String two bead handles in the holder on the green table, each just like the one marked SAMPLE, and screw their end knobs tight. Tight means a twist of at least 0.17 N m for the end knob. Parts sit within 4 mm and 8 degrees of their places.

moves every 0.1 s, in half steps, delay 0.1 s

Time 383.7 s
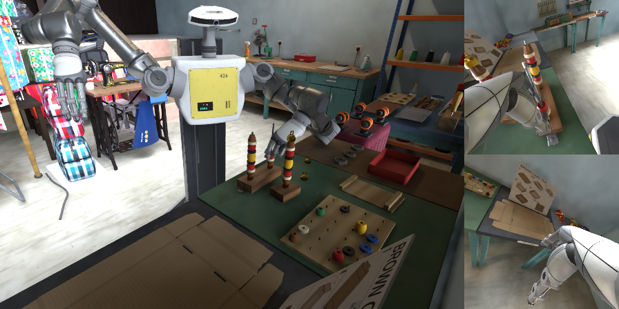C526 R398555433500600500535500406104t509490633i525612635m507613635r489613631e360483535 L537604464471593520558500582014t516470622i518428623m507451567r489454560e606607536

Li499496500m500502507r500502506
Lm500501509r500502508
L503502504t500501500m500501508r500502507
L512502497r500501505
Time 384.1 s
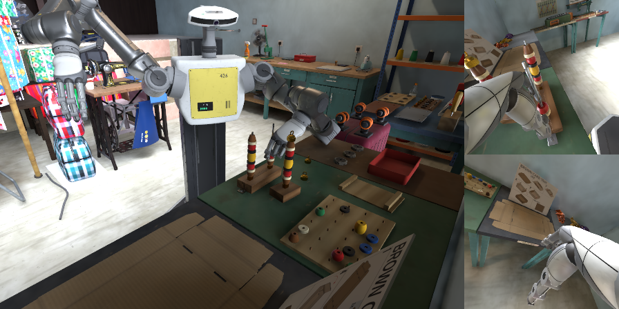C526 R398555433500600500535500406104t509490633i525612635m507613635r489613631e360483535 L537604464471593520558500582020t516475622i517424623m507453572r489455564e606607536

L522500491m500500503r500500503
L533496482500498500500
L539488479499496497500m500500501r500500501
L554484479499490493500
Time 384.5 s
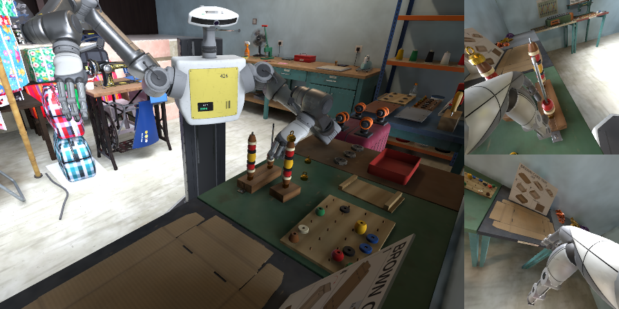C526 R399555433500600500535500406104t509490633i525612635m507613635r489613631e360484535 L541605462470593521558500582020t515475622i517424623m507453579r489456571e606606536

L573478482496484489500
L593480482495478487500
L604484481495476487500
L608490474496474485500e520478518
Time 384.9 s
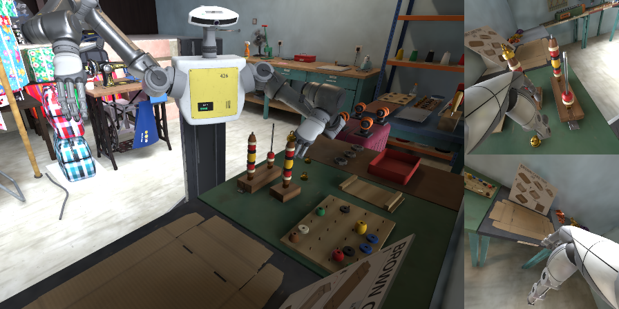C526 R398555433500600500535500406104t509490633i525612635m507613635r489613631e360484535 L555601458474595516549498587020t515475622i517424623m507453580r489457571e611600538

L605494462494474484500
L593498445494474484500
L581502428494474484500
L564504413494474484500
